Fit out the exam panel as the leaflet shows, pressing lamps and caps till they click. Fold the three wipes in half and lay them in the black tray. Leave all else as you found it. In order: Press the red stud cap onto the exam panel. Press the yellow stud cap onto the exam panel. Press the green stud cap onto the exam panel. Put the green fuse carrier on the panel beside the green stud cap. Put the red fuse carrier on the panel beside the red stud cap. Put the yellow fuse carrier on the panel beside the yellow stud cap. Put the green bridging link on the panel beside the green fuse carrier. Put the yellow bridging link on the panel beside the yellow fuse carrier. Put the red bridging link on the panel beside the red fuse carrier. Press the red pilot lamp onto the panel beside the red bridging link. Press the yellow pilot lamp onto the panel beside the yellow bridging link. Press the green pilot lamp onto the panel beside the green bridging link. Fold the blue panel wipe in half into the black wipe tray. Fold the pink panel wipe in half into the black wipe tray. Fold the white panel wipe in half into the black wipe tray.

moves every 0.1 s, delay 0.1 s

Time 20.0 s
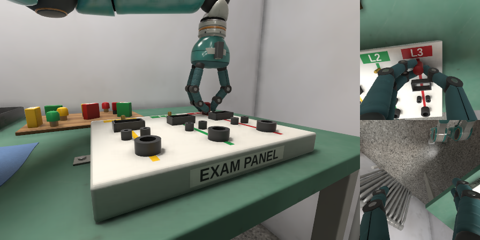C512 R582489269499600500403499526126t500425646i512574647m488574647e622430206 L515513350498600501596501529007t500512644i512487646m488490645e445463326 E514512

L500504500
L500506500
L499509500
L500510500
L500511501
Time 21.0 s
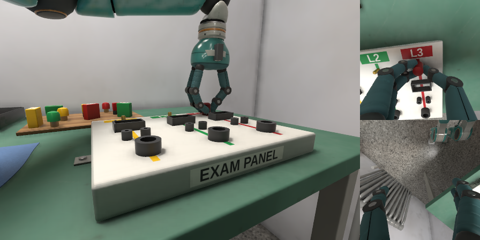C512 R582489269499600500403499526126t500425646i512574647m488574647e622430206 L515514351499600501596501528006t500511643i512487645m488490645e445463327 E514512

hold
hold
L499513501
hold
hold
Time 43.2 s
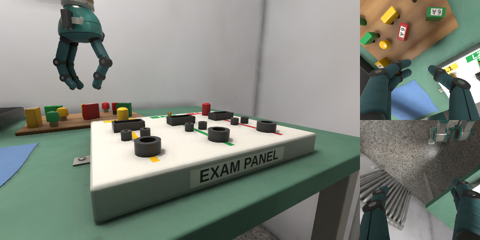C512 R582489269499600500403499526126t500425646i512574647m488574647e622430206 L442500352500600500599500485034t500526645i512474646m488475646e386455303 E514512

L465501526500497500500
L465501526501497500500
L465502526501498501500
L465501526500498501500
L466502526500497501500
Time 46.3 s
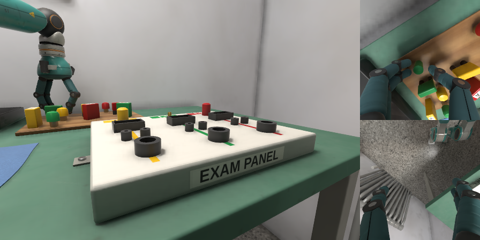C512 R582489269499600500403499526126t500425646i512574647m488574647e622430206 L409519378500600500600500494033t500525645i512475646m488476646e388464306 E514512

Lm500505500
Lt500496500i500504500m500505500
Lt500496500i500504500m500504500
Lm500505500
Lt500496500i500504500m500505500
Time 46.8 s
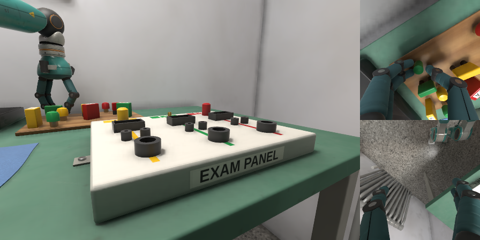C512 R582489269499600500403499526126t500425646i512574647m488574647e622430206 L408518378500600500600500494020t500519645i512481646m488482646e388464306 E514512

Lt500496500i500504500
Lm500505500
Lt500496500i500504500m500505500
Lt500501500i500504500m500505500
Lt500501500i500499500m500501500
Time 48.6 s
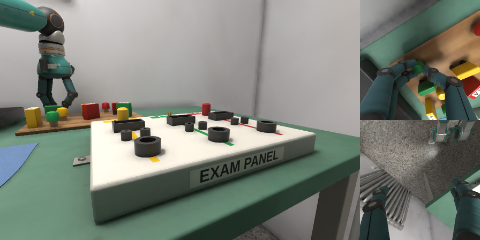C512 R582489269499600500403499526126t500425646i512574647m488574647e622430206 L409517378500600500600500494007t500511643i512485646m488490646e388463306 E514512

L500476500e503488500
L503470499
L508468497
L519476492500497500500
L530486487500494500500
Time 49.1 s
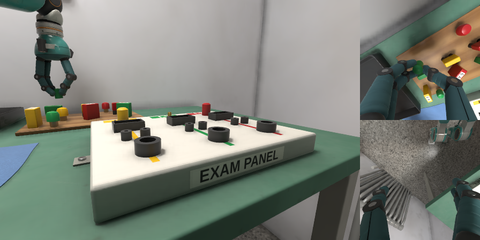C512 R582489269499600500403499526126t500425646i512574647m488574647e622430206 L411502377500600500600500495007t500511643i512485646m488490646e389457307 E514512

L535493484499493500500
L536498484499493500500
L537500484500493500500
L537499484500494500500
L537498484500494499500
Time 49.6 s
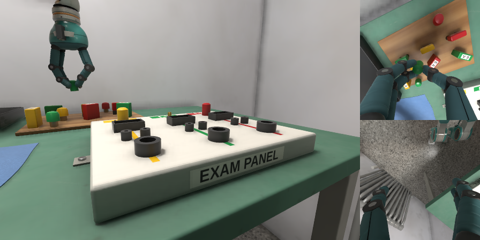C512 R582489269499600500403499526126t500425646i512574647m488574647e622430206 L430499368499600500600501508007t500511643i512485646m488490646e391457308 E514512

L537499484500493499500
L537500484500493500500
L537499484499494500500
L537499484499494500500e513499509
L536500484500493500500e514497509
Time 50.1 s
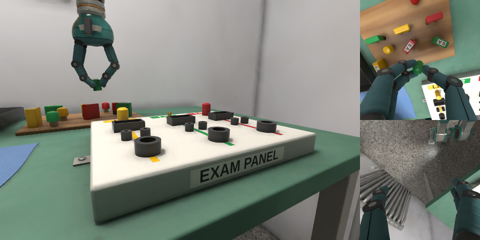C512 R582489269499600500403499526126t500425646i512574647m488574647e622430206 L451499359500600500598500519007t500511643i512485646m488490646e397457312 E514512

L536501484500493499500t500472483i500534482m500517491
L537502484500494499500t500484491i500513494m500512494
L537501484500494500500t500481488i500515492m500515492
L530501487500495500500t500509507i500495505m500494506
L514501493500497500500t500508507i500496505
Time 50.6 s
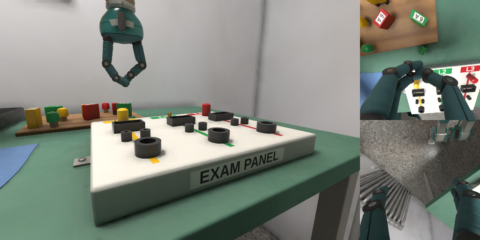C512 R582489269499600500403499526126t500425646i512574647m488574647e622430206 L470499350500600500595500531000t500499639i512498642m488501641e406457317 E514512

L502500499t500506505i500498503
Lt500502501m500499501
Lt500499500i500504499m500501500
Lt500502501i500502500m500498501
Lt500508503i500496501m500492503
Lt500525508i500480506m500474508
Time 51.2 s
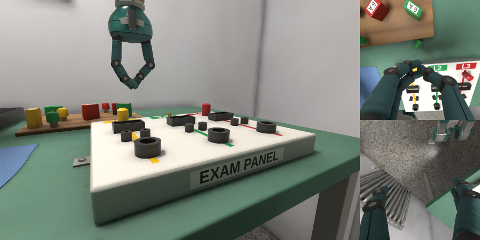C512 R582489269499600500403499526126t500425646i512574647m488574647e622430206 L472500349500600500594500533000t500503643i512495647m488500645e406457318 E514512

Lt500552508i500460506m500449508
Lt500560502i500439500m500444503
Lt500550495m500456497
Lm500473495
Li500486495m500481494
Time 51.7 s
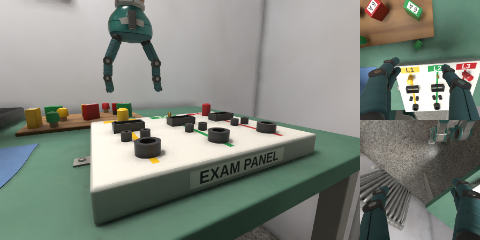C512 R582489269499600500403499526126t500425646i512574647m488574647e622430206 L472500349500600500594500533113t500568649i512435650m488440652e406457318 E514512

Lt500505498
Lt500500499i500498498m500495497
Lt500490499i500508499m500508499
Lt500488500i500511500m500511500
Lt500489499i500511499m500511499
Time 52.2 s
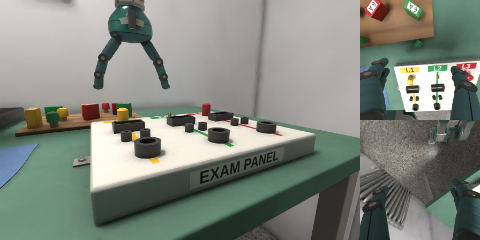C512 R582489269499600500403499526126t500425646i512574647m488574647e622430206 L472500349500600500594500533120t500569646i512432647m488432647e406457318 E514512

L500501500501501500500t500491499i500511499m500510499
L500501501502502500500i500511500m500511500
L499502501502503500500t500494500i500513500m500512500
L498502501502504501500t500495500i500513500m500512500
L498503501503504501500t500493500i500512500m500512500
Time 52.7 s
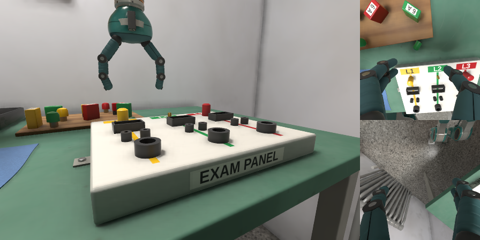C512 R582489269499600500403499526126t500425646i512574647m488574647e622430206 L472500350500600503596499529090t500557645i512450647m488449647e406458317 E514512

L498503502504504500500t500492500i500512500m500512500
L498503502504505500500t500491500i500512500m500512500
L498503502504505500500t500491500i500512500m500512500
L498504502504506500500t500491500i500512500m500512500
L498504502504506500500t500491500i500510500m500511500
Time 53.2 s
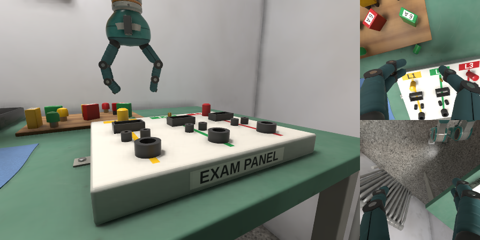C512 R582489269499600500403499526126t500425646i512574647m488574647e622430206 L471502351500599510598498521061t500545645i512468647m488466647e403458316 E514512

L498503502505505500500t500488500i500505500m500505500
L498503502505505501500t500488500i500503500m500505500
L498503502504505501500t500488500
L499504502504506500500t500495499i500505499m500506499
L498504503504506500500t500499500i500501500m500501500
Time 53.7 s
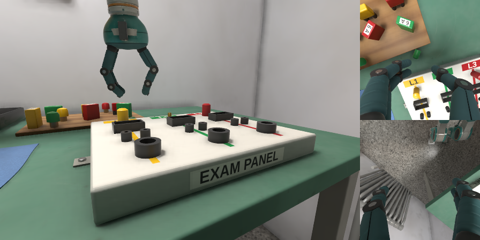C512 R582489269499600500403499526126t500425646i512574647m488574647e622430206 L470504352500598518599498510036t500529646i512475646m488476647e400459315 E514512

L498503502504505500500t500495499i500503499m500503499
L498503502504505500500t500485496i500509497m500509497
L498504502504505500500t500497500i500499500m500498500
L498504502504506500500i500497501
L498503502504506501500
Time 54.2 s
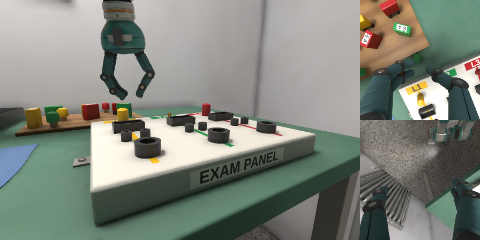C512 R582489269499600500403499526126t500425646i512574647m488574647e622430206 L469506354503597526600497500023t500520644i512480645m488481645e397459313 E514512

L498503502504505501500m500497501
L498504502505505500500
L498504501505506500500
L498503501504505500500
L499502501504505500500
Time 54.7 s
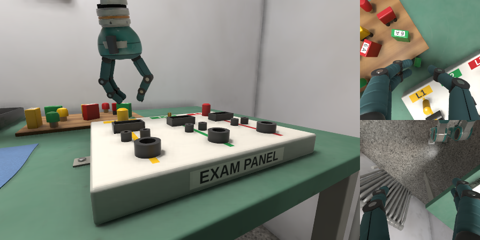C512 R582489269499600500403499526126t500425646i512574647m488574647e622430206 L468507355505594533599499490031t500525645i512477646m488476647e395460311 E514512

L499503501504506500500
L499503501504506500500
L498505502503504500500
L498508503502502500500
L498511502
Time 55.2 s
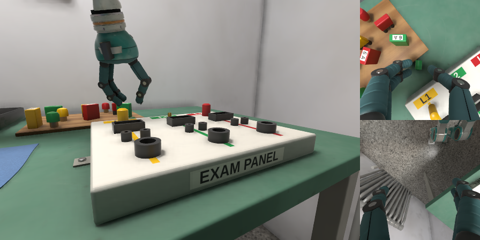C512 R582489269499600500403499526126t500425646i512574647m488574647e622430206 L467510356508592539598500480031t500525645i512477646m488476647e391461309 E514512

L499511501
L500508501
L500505500
L500503500
L500502500
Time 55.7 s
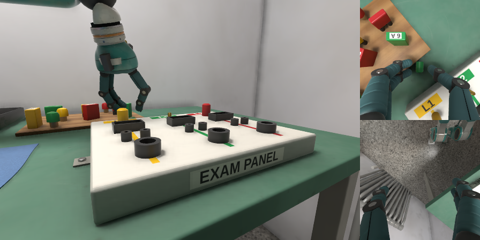C512 R582489269499600500403499526126t500425646i512574647m488574647e622430206 L467514357508591540598500480031t500525645i512477646m488476647e391462309 E514512

hold
hold
hold
L500501500
L500502500
L500504500
